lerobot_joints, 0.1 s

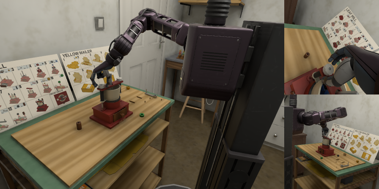R joints 109 38 -121 126 50 -62 93, 471 -75 217, 0 0 -100, 99 14 0, 39, tips 12 14 104, 20 65 105, 6 65 105, -8 34 52, -18 34 48. Torso joints 720. Base. Camera 150 594 523, 17 -89 -43, -98 -21 5
{"j1.pos": 108.7, "j2.pos": 38.3, "j3.pos": -120.6, "j4.pos": 125.6, "j5.pos": 50.4, "j6.pos": -62.5, "j7.pos": 93.4, "grip.pos": 48, "thumb_x.pos": 11.8, "thumb_y.pos": 13.7, "thumb_z.pos": 104.4, "index_x.pos": 20.0, "index_y.pos": 64.9, "index_z.pos": 105.2, "middle_x.pos": 5.6, "middle_y.pos": 65.1, "middle_z.pos": 105.2, "ring_x.pos": -8.3, "ring_y.pos": 34.0, "ring_z.pos": 52.0, "little_x.pos": -18.5, "little_y.pos": 33.8, "little_z.pos": 47.8, "t1.pos": 719.8, "forward.pos": 0.0, "left.pos": 0.0, "turn_left.pos": 0.0}

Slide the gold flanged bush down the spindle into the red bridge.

{"j1.pos": 110.8, "j2.pos": 40.6, "j3.pos": -123.4, "j4.pos": 124.8, "j5.pos": 51.2, "j6.pos": -52.9, "j7.pos": 82.6, "grip.pos": 47, "thumb_x.pos": 11.7, "thumb_y.pos": 13.5, "thumb_z.pos": 104.5, "index_x.pos": 20.0, "index_y.pos": 64.7, "index_z.pos": 105.2, "middle_x.pos": 5.6, "middle_y.pos": 64.9, "middle_z.pos": 105.2, "ring_x.pos": -8.3, "ring_y.pos": 34.2, "ring_z.pos": 54.5, "little_x.pos": -17.9, "little_y.pos": 33.6, "little_z.pos": 48.0, "t1.pos": 719.4, "forward.pos": -0.2, "left.pos": -0.1, "turn_left.pos": 0.0}
